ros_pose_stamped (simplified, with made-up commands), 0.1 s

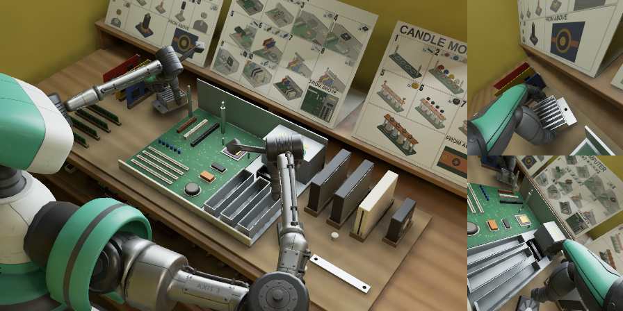R 491 -335 121, 1 0 -100, 95 33 1, 74, tips 15 2 124, 24 91 125, 6 91 125, -10 40 66, -21 39 60. L 727 111 55, 19 -9 -98, -42 -91 0, 60, tips 14 -9 125, 24 -83 125, 6 -83 125, -10 -40 59, -21 -40 53. Base. Camera -352 -671 1026, 65 35 -68, 47 -88 0
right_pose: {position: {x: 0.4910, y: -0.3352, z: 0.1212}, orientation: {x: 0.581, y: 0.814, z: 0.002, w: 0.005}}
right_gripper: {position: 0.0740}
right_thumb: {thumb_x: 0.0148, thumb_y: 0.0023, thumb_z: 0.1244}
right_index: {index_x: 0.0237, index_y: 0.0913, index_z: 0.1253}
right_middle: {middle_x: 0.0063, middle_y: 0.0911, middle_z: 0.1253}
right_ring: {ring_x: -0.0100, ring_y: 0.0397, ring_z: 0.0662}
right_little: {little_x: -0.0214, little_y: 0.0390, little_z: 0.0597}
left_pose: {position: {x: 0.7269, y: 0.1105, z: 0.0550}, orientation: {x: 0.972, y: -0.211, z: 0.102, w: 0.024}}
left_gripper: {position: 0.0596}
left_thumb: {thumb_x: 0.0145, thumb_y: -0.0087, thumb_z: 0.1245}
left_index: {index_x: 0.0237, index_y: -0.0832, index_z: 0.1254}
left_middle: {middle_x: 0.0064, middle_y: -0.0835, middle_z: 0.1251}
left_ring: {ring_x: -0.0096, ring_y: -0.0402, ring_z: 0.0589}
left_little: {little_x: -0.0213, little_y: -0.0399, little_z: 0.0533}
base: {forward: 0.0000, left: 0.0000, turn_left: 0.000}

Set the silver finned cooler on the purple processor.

right_pose: {position: {x: 0.4605, y: -0.3733, z: 0.0957}, orientation: {x: 0.534, y: 0.846, z: -0.002, w: 0.003}}
right_gripper: {position: 0.0741}
right_thumb: {thumb_x: 0.0149, thumb_y: 0.0028, thumb_z: 0.1244}
right_index: {index_x: 0.0236, index_y: 0.0908, index_z: 0.1252}
right_middle: {middle_x: 0.0062, middle_y: 0.0918, middle_z: 0.1252}
right_ring: {ring_x: -0.0100, ring_y: 0.0397, ring_z: 0.0663}
right_little: {little_x: -0.0212, little_y: 0.0390, little_z: 0.0597}
left_pose: {position: {x: 0.7267, y: 0.1113, z: 0.0986}, orientation: {x: 0.972, y: -0.211, z: 0.103, w: 0.024}}
left_gripper: {position: 0.0447}
left_thumb: {thumb_x: 0.0165, thumb_y: -0.0297, thumb_z: 0.1215}
left_index: {index_x: 0.0227, index_y: -0.0722, index_z: 0.1244}
left_middle: {middle_x: 0.0064, middle_y: -0.0735, middle_z: 0.1231}
left_ring: {ring_x: -0.0097, ring_y: -0.0411, ring_z: 0.0575}
left_little: {little_x: -0.0213, little_y: -0.0409, little_z: 0.0512}
